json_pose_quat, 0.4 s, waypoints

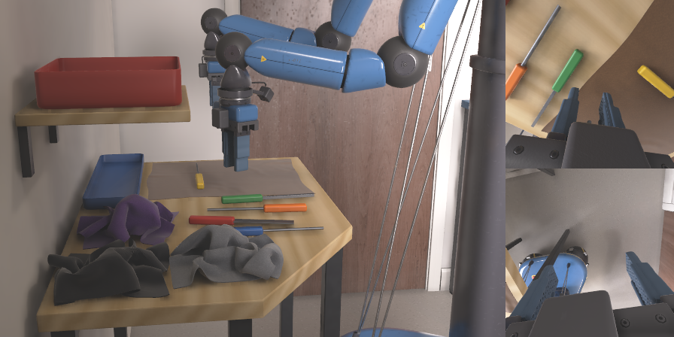R 507 -386 106, 0 0 -100, 0 -100 0, 94. L 507 114 71, 0 0 -100, 44 -90 0, 30. Base. Camera 638 1354 402, -13 -96 -27, -99 13 0
{"right": {"position": [0.507, -0.386, 0.106], "rotation": [0.000, -1.000, 0.000, 0.000], "gripper": 0.094}, "left": {"position": [0.507, 0.114, 0.071], "rotation": [0.002, 0.974, 0.226, -0.001], "gripper": 0.030}, "base": [0.000, 0.000, 0.000]}

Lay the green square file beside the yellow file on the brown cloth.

{"right": {"position": [0.507, -0.387, 0.106]}, "left": {"position": [0.481, 0.150, 0.065], "rotation": [-0.001, 1.000, 0.020, 0.000]}}
